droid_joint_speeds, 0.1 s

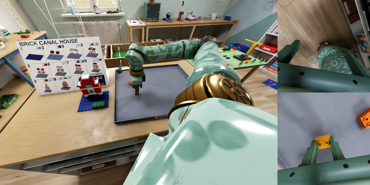R joints 126 88 -115 129 -125 105 -30, 388 -386 844, 0 0 -100, 61 -79 0, 30. L joints 30 44 -39 122 87 -124 93, 396 239 666, 0 0 -100, 0 -100 0, 110. Torso joints 194. Base. Head -58 46. Camera 176 -68 1227, 37 -59 -72, -85 -53 0

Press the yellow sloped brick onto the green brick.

[0.31, -1.00, -0.44, -0.16, 0.46, -0.56, 0.85, 0.82, -0.03, -0.02, 0.01, -0.05, -0.06, 0.04, -0.06, 0.00, 0.013, 0.000, 0.000, 0.00, 0.00, 0.00]
